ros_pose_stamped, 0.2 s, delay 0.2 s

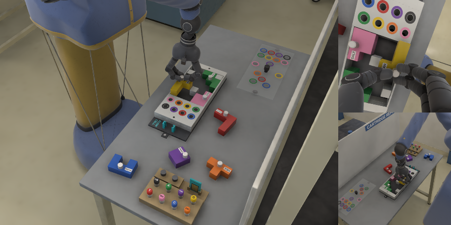R 534 -20 919, -2 -10 -100, -90 -44 6, 3, tips 0 -15 158, 15 12 160, -15 8 160. Base. Camera 1201 -902 1916, -43 52 -74, 76 65 1
pose: {position: {x: 0.5336, y: -0.0201, z: 0.9194}, orientation: {x: 0.848, y: -0.528, z: 0.016, w: 0.046}}
gripper: {position: 0.0030}
thumb: {thumb_x: 0.0000, thumb_y: -0.0151, thumb_z: 0.1581}
index: {index_x: 0.0152, index_y: 0.0125, index_z: 0.1602}
middle: {middle_x: -0.0152, middle_y: 0.0083, middle_z: 0.1598}
base: {forward: 0.0000, left: 0.0000, turn_left: 0.000}

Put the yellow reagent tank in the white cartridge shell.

pose: {position: {x: 0.5341, y: -0.0200, z: 0.9129}, orientation: {x: 0.848, y: -0.528, z: 0.016, w: 0.046}}
gripper: {position: 0.0000}
thumb: {thumb_x: 0.0000, thumb_y: -0.0081, thumb_z: 0.1547}
index: {index_x: 0.0152, index_y: 0.0016, index_z: 0.1539}
middle: {middle_x: -0.0152, middle_y: 0.0061, middle_z: 0.1592}
